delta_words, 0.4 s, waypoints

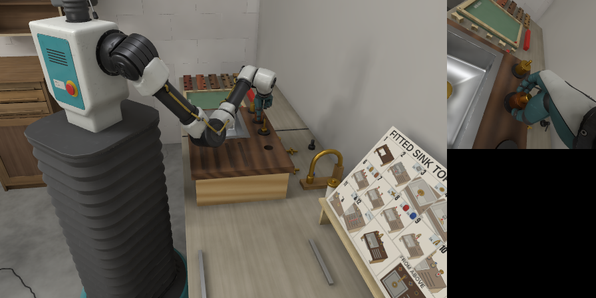R 156 604 1228, 1 100 -1, 11 1 99, 36, tips 15 21 125, 24 72 125, 6 73 125, -10 40 66, -22 39 60. Base. Camera 786, 0 54 84, 100 -1 0

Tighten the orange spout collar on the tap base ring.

R up 1 ccw 42 tipleft 1t500500500i500500500m500500500r500500500l500500500 B500500500
